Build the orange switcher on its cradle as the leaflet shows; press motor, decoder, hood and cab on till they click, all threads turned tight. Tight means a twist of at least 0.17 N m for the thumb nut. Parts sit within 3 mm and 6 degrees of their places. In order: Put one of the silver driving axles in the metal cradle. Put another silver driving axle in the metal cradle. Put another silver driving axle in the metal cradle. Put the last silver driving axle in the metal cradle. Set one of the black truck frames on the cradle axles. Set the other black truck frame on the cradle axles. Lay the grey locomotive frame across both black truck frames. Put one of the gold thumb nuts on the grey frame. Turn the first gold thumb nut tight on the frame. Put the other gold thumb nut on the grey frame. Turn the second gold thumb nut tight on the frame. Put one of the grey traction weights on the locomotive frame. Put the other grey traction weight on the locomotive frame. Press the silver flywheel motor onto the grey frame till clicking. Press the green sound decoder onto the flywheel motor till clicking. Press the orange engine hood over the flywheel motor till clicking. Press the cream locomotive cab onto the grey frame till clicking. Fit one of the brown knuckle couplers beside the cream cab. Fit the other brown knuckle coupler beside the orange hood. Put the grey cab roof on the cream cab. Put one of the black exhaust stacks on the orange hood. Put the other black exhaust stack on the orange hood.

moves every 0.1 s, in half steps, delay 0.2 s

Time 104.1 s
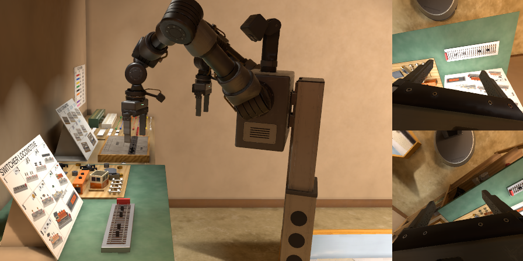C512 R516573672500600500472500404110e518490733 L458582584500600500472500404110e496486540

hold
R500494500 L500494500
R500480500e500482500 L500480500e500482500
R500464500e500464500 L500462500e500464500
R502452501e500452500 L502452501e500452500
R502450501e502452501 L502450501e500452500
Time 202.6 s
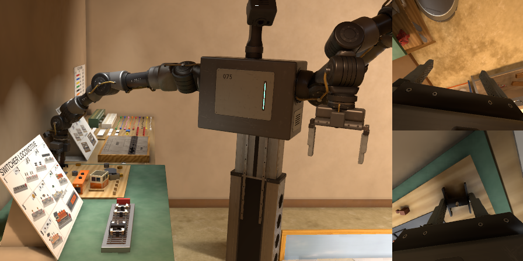C512 R351651709491600500519502598053e413547687 L596569497500600500589500454110e647474525

R500456500
R503438497
R515430486502496500500
R530434472505488497500e524470550
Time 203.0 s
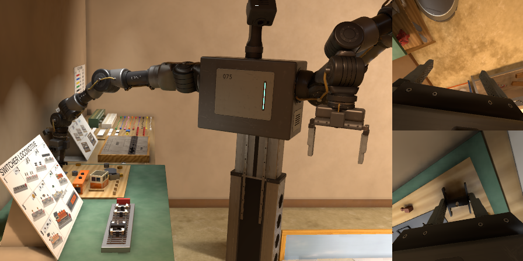C512 R351646709491600500519502598053e413543689 L596569497500600500589500454110e647474525

R548452453505476495500
R559470438503468497500
R569486421500462498500
R575494412500458500500
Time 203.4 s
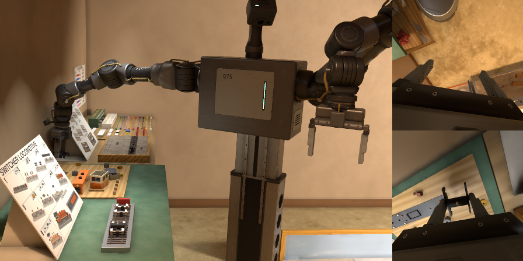C512 R356634703491600501512500599053e418537699 L596569497500600500589500454110e647474525

R579498409500456500500
R578500407500456500500
R578500407498458499500e511500512
R578502405498458499500e503504503
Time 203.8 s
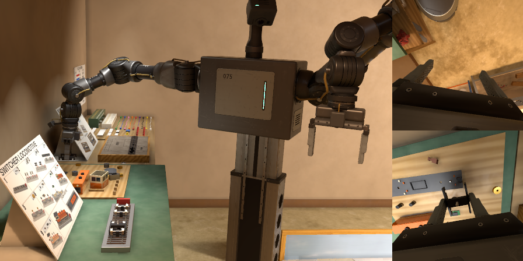C512 R370632687491600499483499599053e425533710 L596569497500600500589500454110e647474525

R576502405500458498500e494504491
R576502405500458498500
R576502405500458498500
R573500404500458498500
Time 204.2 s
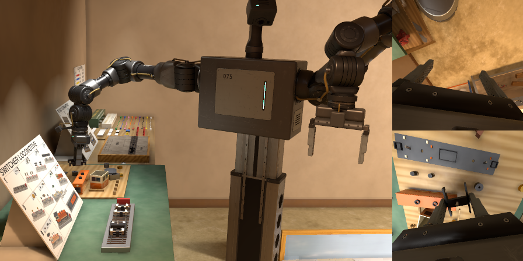C512 R386633668492600497455499589053e426533711 L596569497500600500589500454110e647474525

R573502404500456500500
R573502404500456500500
R573502404500458498500
R572500404500458498500
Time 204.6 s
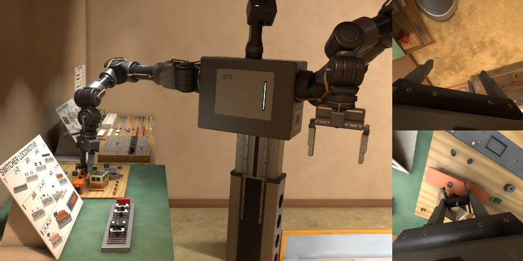C512 R401633649494600495430499572053e420534703 L596569497500600500589500454110e647474525

R571500403500458498500
R571500403500456500500
R571502403500456500500e461514392
R571502403500458498500
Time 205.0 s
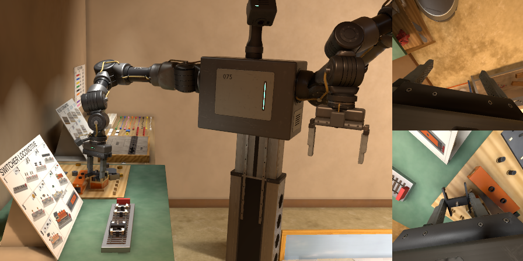C512 R417633627496600493411500545053e410538683 L596569497500600500589500454110e647474525

R567500402500460498500
R567500402500462500500
R567500402500464500500
R565502404498468500500
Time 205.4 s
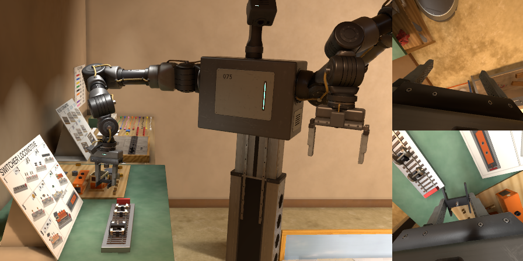C512 R429634609499600492402500520053e406540664 L596569497500600500589500454110e647474525

R559506412498474500500e511508382
R550510424500480500500
R536516444500488500500
R525522465500492498500
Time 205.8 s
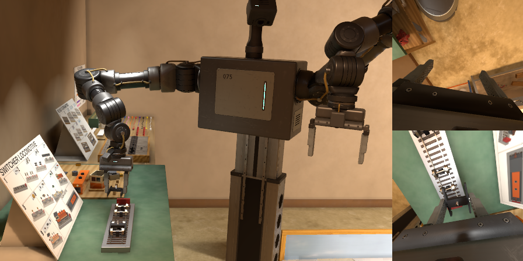C512 R443635588500600492400500496053e407543633 L596569497500600500589500454110e647474525

R512520483
R503516495
R500510500
R500504500
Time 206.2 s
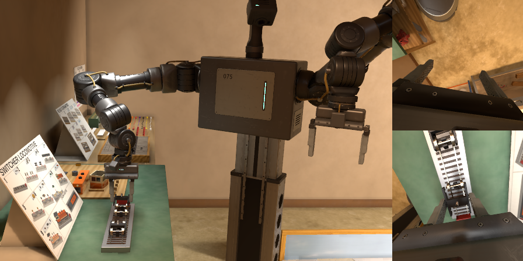C512 R448639581501600492400501491053e408546627 L596569497500600500589500454110e647474525

hold
R500500500
hold
hold
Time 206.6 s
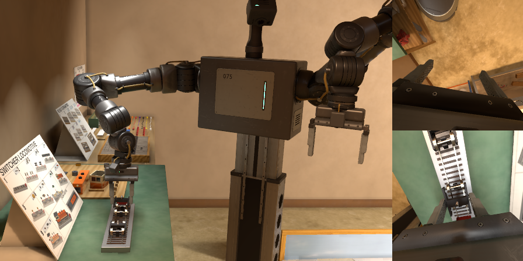C512 R448639581501600492400501491053e408547627 L596569497500600500589500454110e647474525

R500510500
R500518498500498502500
R500522498
R500520498
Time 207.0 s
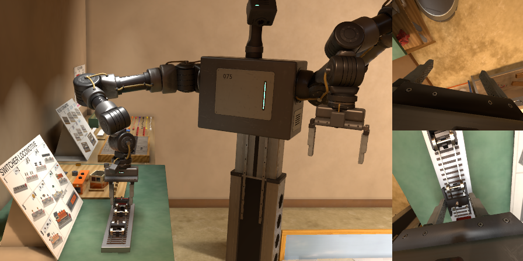C512 R447641581501600492400500490053e409548627 L596569497500600500589500454110e647474525

R500518500
R500516502
R500512500
R500508498
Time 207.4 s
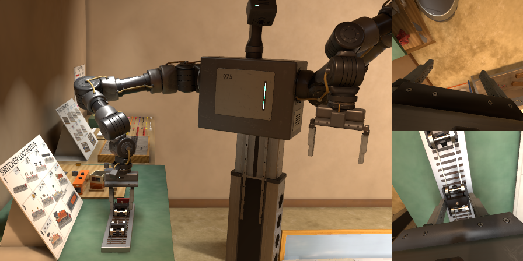C512 R447645581501600492401500490053e409550626 L596569497500600500589500454110e647474525

hold
hold
R500504500500500500510
hold
hold
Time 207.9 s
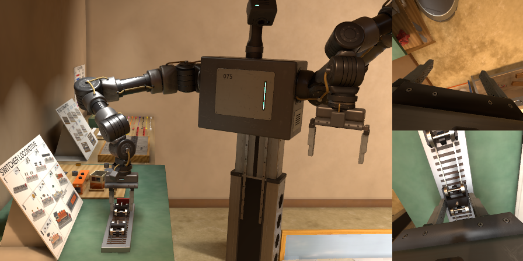C512 R447646581501600492401500490053e409551627 L596569497500600500589500454110e647474525

hold
R500498500
hold
hold
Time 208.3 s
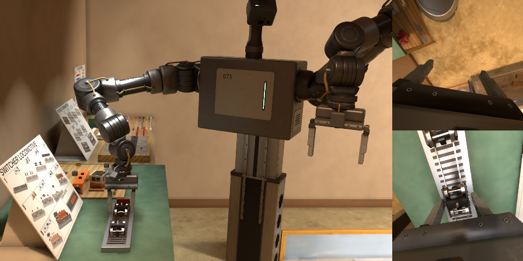C512 R447646581501600492401500490063e409551627 L596569497500600500589500454110e647474525

hold
R500492500
R499480502502500500509
R496464509508500500500
R490454519515500503500
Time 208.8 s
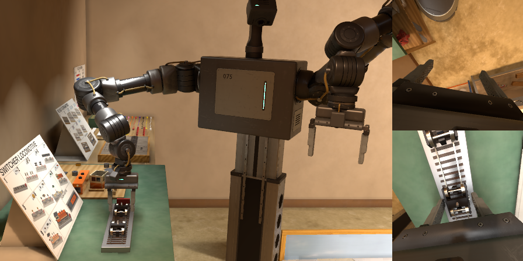C512 R447646581501600492401500490063e409551627 L596569497500600500589500454110e647474525

R478454536513502503500
R464462556
R450476576502502500500
R441488586
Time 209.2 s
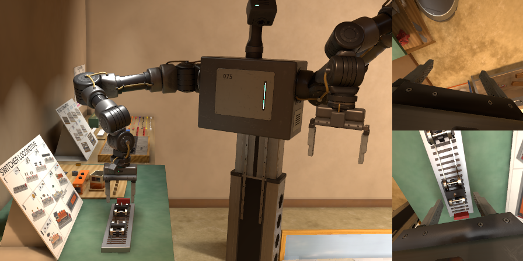C512 R445638584500600499400500490072e408545627 L596569497500600500589500454110e647474525

R438494591500502500500
R436496592
R435498588502502500500
R430498587502502500500
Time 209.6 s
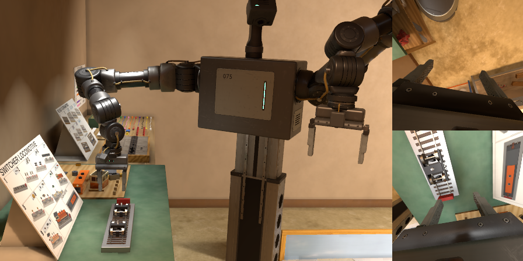C512 R434634601500600500400500491072e405542648 L596569497500600500589500454110e647474525

R428498585
R426498586500502500500
R423498582
R420496579500502500500
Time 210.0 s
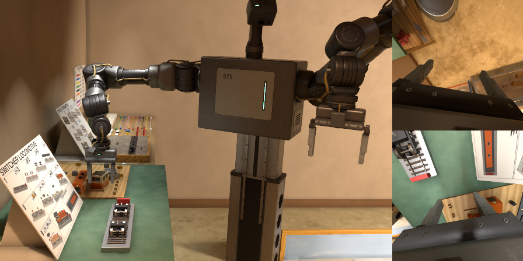C512 R420634619500600500400500492072e407539672 L596569497500600500589500454110e647474525

R417496576500502502500
R415496572500504502500
R411498567
R406498564500502500500
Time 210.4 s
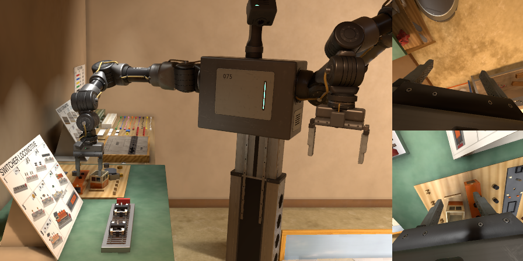C512 R404633635500600500400500494072e412537688 L596569497500600500589500454110e647474525

R403496557
R401496551
R402498544500502502500
R404502538
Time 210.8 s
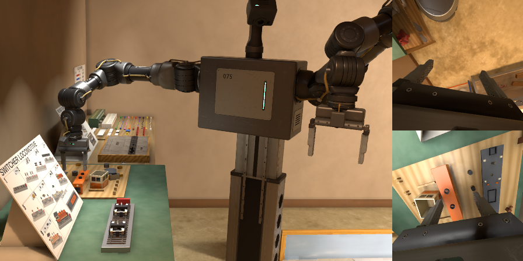C512 R383632649501600500400501495072e414535693 L596569497500600500589500454110e647474525

R416512528
R433522520
R458530512
R477534506
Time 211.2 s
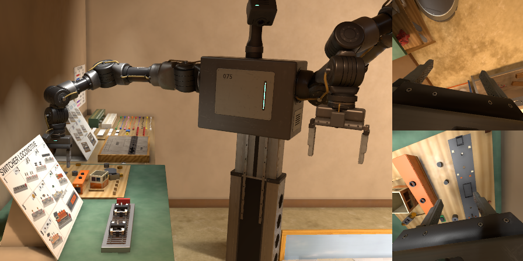C512 R367633656500600500400500496072e412537687 L596569497500600500589500454110e647474525

R490528502
R498518500
R500510500
Re497494497
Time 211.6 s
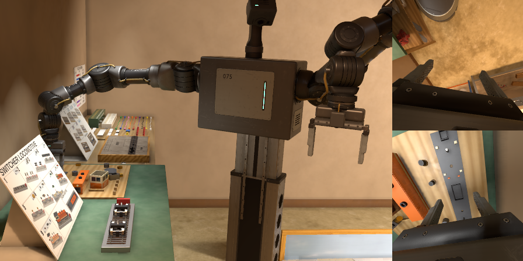C512 R361640658500600500400500496072e410540680 L596569497500600500589500454110e647474525

R500502500
hold
hold
hold
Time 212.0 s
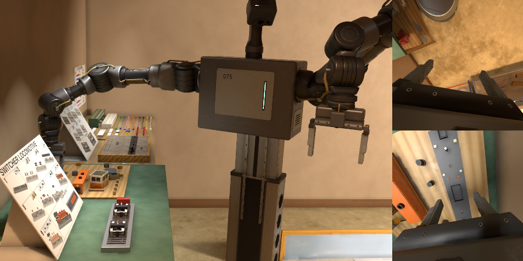C512 R360641658500600500400500496072e409540680 L596569497500600500589500454110e647474525

R500516502500502500500
R502534501
R502546501
R500544500
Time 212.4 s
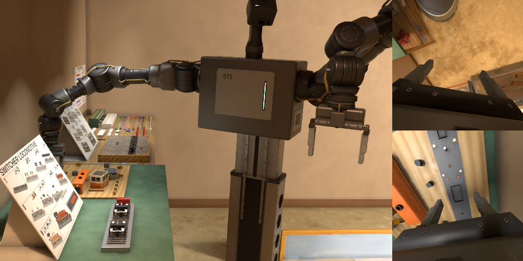C512 R361643658500600500400500497072e409540679 L596569497500600500589500454110e647474525

R500532498
R500518500
hold
hold
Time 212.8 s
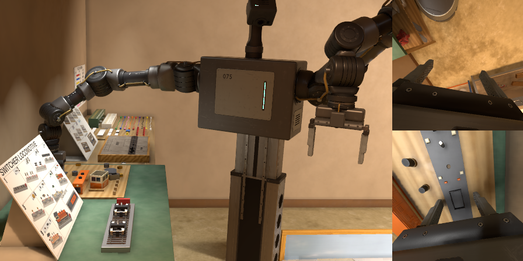C512 R361651658500600500400500497072e408544676 L596569497500600500589500454110e647474525

R500500500
R500500500500500500472
hold
hold
hold
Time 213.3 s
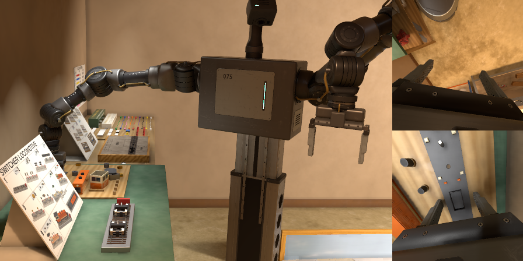C512 R361651658500600500400500497067e408544675 L596569497500600500589500454110e647474525

hold
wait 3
R500490500
R500476500
R502454501
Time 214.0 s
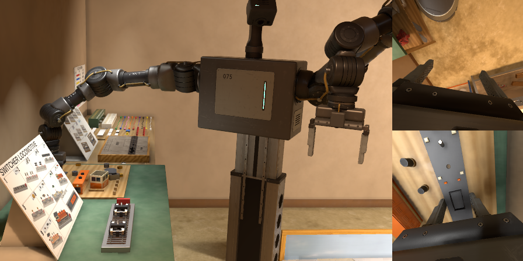C512 R361651658500600500400500497056e408544675 L596569497500600500589500454110e647474525

R507432502
R522426505
R541430507
R567452513
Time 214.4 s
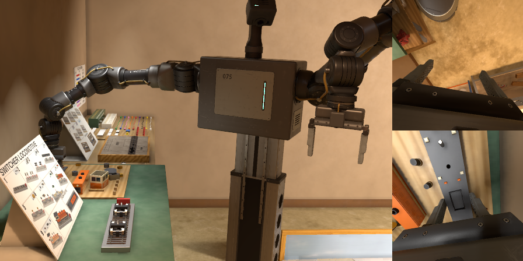C512 R361643659500600500400500497056e409540680 L596569497500600500589500454110e647474525

R590472515500498498500
R608490511
R616496503500498498500e541496566
R617498490e533500552
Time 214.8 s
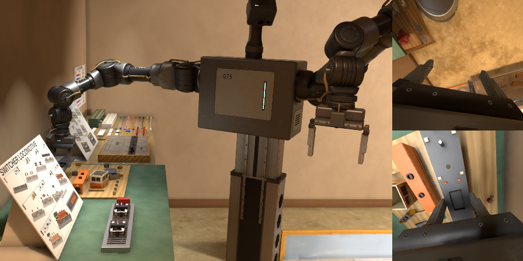C512 R376633661500600500400500496056e417535698 L596569497500600500589500454110e647474525

R618500476500498498500e523502534
R612500461e507500511
R607500447500498498500e493502489
R597500431e475504463
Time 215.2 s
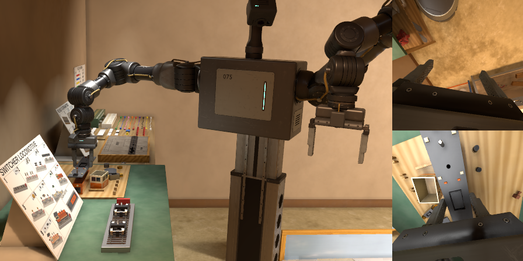C512 R396633659500600500400500495056e422535706 L596569497500600500589500454110e647474525

R587500419500498498500e463508439
R577502409
R567500402500498500500
R557500396500498500500
